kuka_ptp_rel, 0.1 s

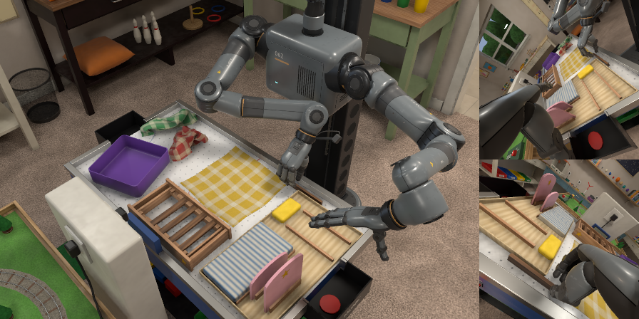R joints 74 8 -89 120 38 -109 125, 320 169 41, -1 1 -100, 100 -3 -1, 14, tips 17 31 124, 25 62 125, 6 62 125, -14 62 121. L joints 18 79 10 84 114 -97 -76, 507 491 198, 20 0 -98, -16 99 -3, 96, tips 16 26 116, 33 -140 100, 6 -153 101, -22 -147 95. Torso joints 511. Base. Camera 1115 752 1070, -50 -52 -69, -70 72 -4

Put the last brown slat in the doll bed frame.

R: PTP_REL {A1 0.84, A2 0.25, A3 -0.58, A4 0.06, A5 0.59, A6 0.79, A7 0.72}
R: GRIP(13.7)
